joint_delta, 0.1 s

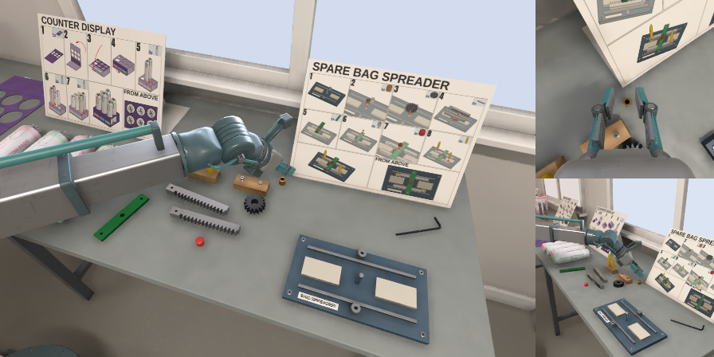R joints 46 87 150 140 14 -48 159, 699 -614 64, 57 -33 -76, -51 -86 0, 34. Torso joints 591. Base. Camera 178 -721 617, 64 18 -75, 29 -96 2

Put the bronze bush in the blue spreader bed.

R500498500500499502499500
